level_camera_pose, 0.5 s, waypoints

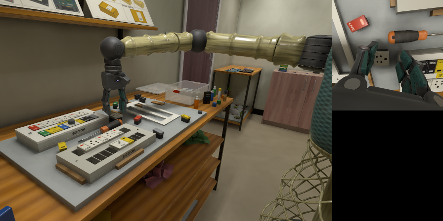R -194 274 763, 1 100 0, -82 0 -58, 53. Base. Camera 1138, 2 34 94, 100 -5 0
R451569441501600500418500442053 B500500500

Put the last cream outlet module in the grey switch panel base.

R449570448500600500439501421053
